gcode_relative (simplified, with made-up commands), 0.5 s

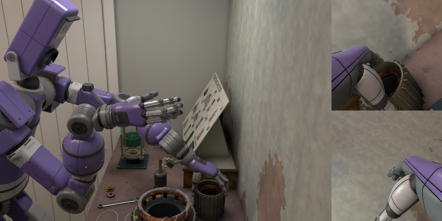R 546 -237 489, 83 53 17, 52 -85 10, 96, tips 15 -12 123, 21 106 124, 4 106 125, -13 107 122. L 693 -66 85, 17 -4 -98, -97 16 -17, 93, tips 16 7 124, 20 -102 124, 5 -100 126, -12 -100 123. Base. Camera 580 -1020 747, -4 94 -35, 100 4 0

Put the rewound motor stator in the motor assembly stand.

T2 G91 G1 X-0.4 Y0.3 Z10.0 A0.0 B0.0 C0.0 S78.6
